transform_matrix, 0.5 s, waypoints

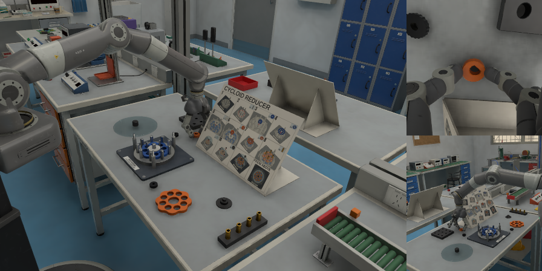R 748 -214 28, 0 0 -100, 92 -39 0, 30, tips 0 -29 176, 30 107 171, 0 25 178, -30 101 174. Base. Camera -371 -853 722, 77 41 -48, 48 -88 2
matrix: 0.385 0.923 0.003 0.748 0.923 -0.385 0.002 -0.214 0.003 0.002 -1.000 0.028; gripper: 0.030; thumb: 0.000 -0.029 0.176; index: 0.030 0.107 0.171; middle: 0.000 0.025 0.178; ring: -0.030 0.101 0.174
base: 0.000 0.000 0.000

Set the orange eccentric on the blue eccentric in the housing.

matrix: 0.172 0.985 0.000 0.747 0.985 -0.172 0.002 -0.209 0.002 -0.001 -1.000 0.110; gripper: 0.016; thumb: 0.000 -0.022 0.173; middle: 0.000 0.015 0.174; ring: -0.030 0.099 0.175
